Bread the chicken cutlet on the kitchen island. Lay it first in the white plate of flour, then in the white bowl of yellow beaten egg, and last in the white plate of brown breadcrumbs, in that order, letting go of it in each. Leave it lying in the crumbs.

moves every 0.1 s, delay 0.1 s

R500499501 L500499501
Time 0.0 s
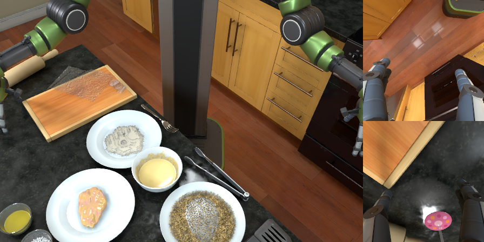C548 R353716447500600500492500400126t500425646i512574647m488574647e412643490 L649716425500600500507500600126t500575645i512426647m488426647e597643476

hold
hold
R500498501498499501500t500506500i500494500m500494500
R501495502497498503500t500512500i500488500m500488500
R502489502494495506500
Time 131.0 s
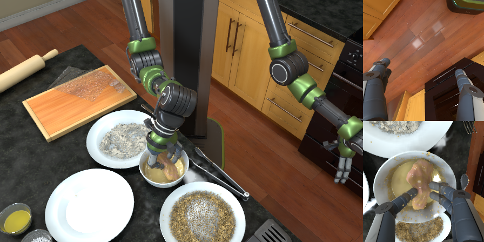C548 R492706391509599507577489563023t500480645i512519647m488519646e474682473 L649758425500600500507500600126t500575645i512426647m488426647e597685476

hold
hold
hold
hold
hold
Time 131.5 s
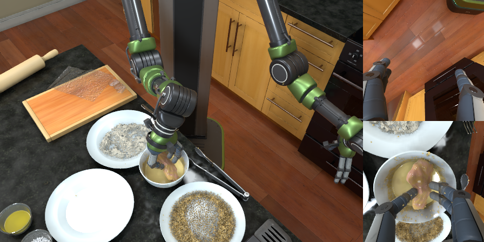C548 R492706391509599507577489563023t500480645i512519647m488519646e474682473 L649758425500600500507500600126t500575645i512426647m488426647e597685476

hold
hold
hold
hold
hold
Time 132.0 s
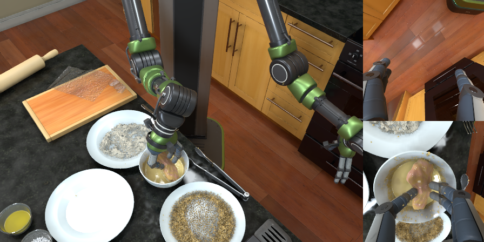C548 R492706391509599507577489563023t500480645i512519647m488519646e474682473 L649758425500600500507500600126t500575645i512426647m488426647e597685476

hold
hold
hold
hold
hold
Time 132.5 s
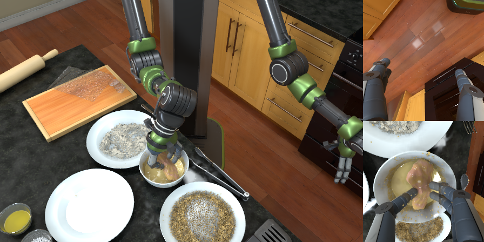C548 R492706391509599507577489563023t500480645i512519647m488519646e474682473 L649758425500600500507500600126t500575645i512426647m488426647e597685476

hold
hold
hold
hold
hold
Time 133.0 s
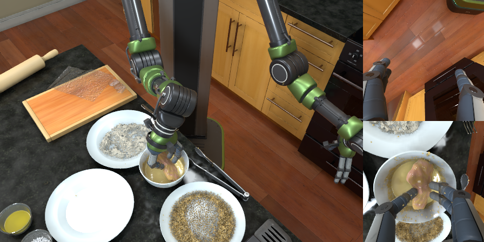C548 R492706391509599507577489563023t500480645i512519647m488519646e474682473 L649758425500600500507500600126t500575645i512426647m488426647e597685476

Rt500502500
hold
hold
Rt500502499
R499499502t500505499i500497500m500497500
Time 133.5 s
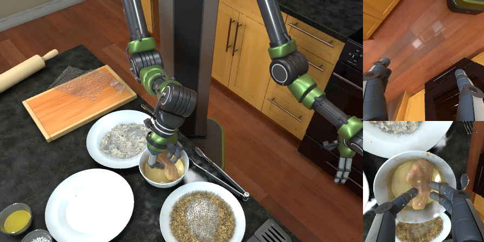C548 R492706391509599507577489563023t500479646i512519647m488519646e474682473 L649758425500600500507500600126t500575645i512426647m488426647e597685476

R500497502499500501500t500505498i500497499m500497499
R501494503498500502500t500503500i500497500m500497500
R503493504498500502500t500505499i500497499m500497499
R505493506498500502500t500509497i500493498m500494498
R506495508498500502500t500503499i500498500m500499500
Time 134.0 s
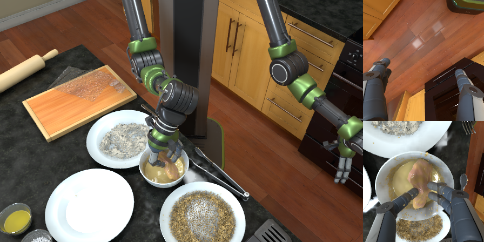C548 R493705391507600505577491564017t500482645i512516646m488516646e474682473 L649758425500600500507500600126t500575645i512426647m488426647e597685476

R507496508498500503500t500506498i500495499m500496499
R504497506t500497502i500503502m500503502
Rt500497502i500503501m500502501
Rt500496502
hold
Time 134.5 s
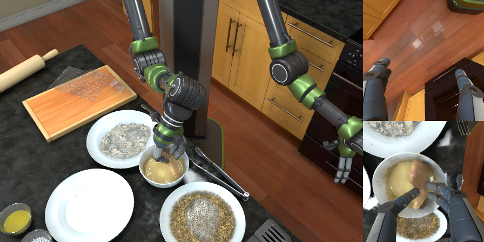C548 R495703393504600503577495564016t500482646i512515647m488515646e476683475 L649758425500600500507500600126t500575645i512426647m488426647e597685476

hold
Rt500501500
hold
Rt500502499
Rt500503499
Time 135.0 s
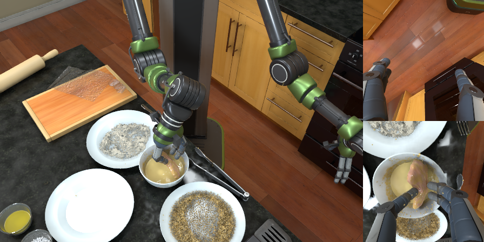C548 R495703393504600503577495564018t500480646i512516647m488516646e476683475 L649758425500600500507500600126t500575645i512426647m488426647e597685476

hold
Rt500503499
hold
hold
hold
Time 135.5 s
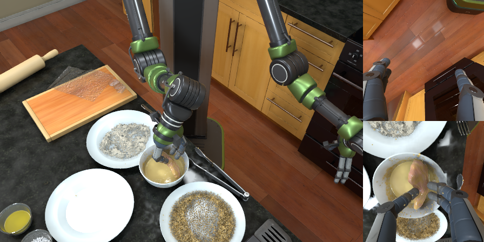C548 R495703393504600503577495564016t500482645i512516647m488516646e476683475 L649758425500600500507500600126t500575645i512426647m488426647e597685476

Rt500502500
hold
Rt500502500
Rt500502500
Rt500503500i500498500m500499500
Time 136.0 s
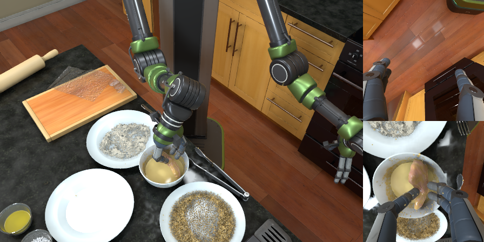C548 R495703393504600503577495564015t500483646i512516647m488516646e476683475 L649758425500600500507500600126t500575645i512426647m488426647e597685476

R500499502499500501500t500505500i500495500m500496500
R500498503498500502500
R502497504496500504500t500503499i500498499m500499500
R504497506495500505500t500502500i500499500m500499500
R506497507494500506500t500504498i500497499m500498499
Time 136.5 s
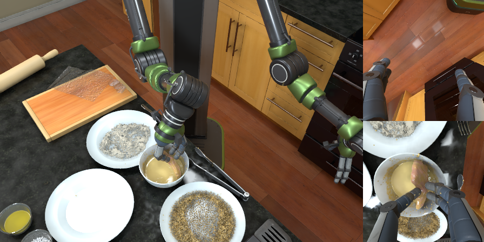C548 R495703393501600501577499564008t500487645i512512646m488513646e477683476 L649758425500600500507500600126t500575645i512426647m488426647e597685476

R507498508494500506500t500507497i500494498m500495498
R507498507495500506500t500510496i500492497m500492497
R507498507495500506500t500507497m500494498
R505498505t500495503i500503502m500502502
R502499504
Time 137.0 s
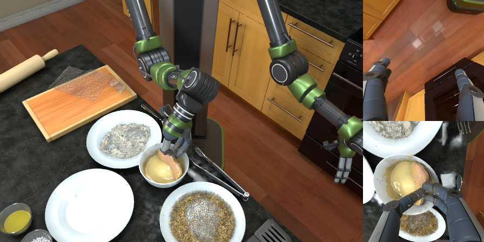C548 R499702396491599493576512563000t500495642i512506645m488507644e480686480 L649758425500600500507500600126t500575645i512426647m488426647e597685476

Rt500493503i500505502
hold
hold
R499499501
hold
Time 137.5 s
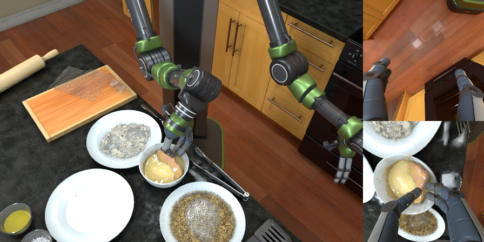C548 R499702396491599492576512563006t500488645i512511647m488511647e480686481 L649758425500600500507500600126t500575645i512426647m488426647e597685476

hold
hold
hold
hold
hold
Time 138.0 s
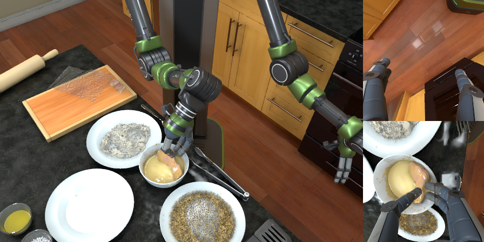C548 R499702396491599492576512563006t500488645i512511647m488511647e480686481 L649758425500600500507500600126t500575645i512426647m488426647e597685476

hold
hold
hold
hold
hold
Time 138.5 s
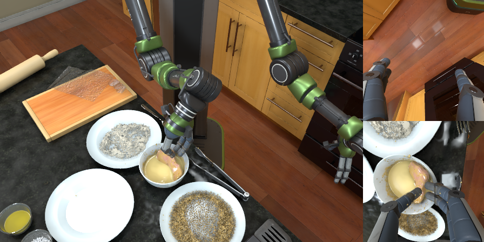C548 R499702396491599492576512563006t500488645i512511647m488511647e480686481 L649758425500600500507500600126t500575645i512426647m488426647e597685476

hold
hold
hold
hold
hold
